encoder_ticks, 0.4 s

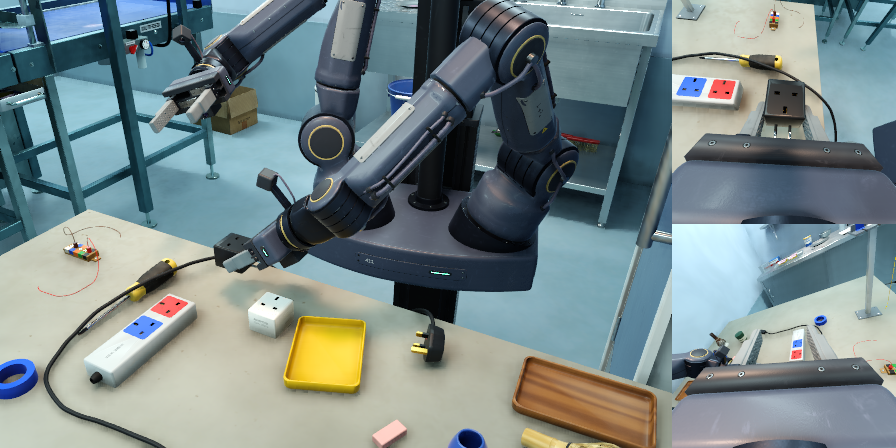R joints 73 -30 3 137 85 68 76, 327 -371 274, 98 7 -20, 0 -94 -33, 64. L joints -37 53 -1 93 60 37 67, 388 -241 76, -14 -79 -60, -98 18 -1, 49. Torso joints 419. Camera 1098 143 591, -83 -26 -50, -30 95 0
2874,1706,2077,3603,3013,2822,2910,64,1627,2647,2039,3106,2732,2467,2811,49,419

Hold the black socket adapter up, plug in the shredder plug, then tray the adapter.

2842,1718,2247,3602,2937,2721,2809,64,1658,2549,1977,3075,2645,2591,2870,40,418
